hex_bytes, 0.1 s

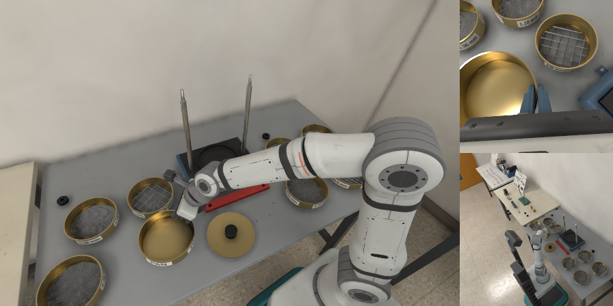R -143 643 385, -52 85 8, 16 0 99, 5. Base. Camera 1489, 2 70 71, 100 -3 0

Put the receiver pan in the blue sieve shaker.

7B38A878C78E80D8B8FFF800800800
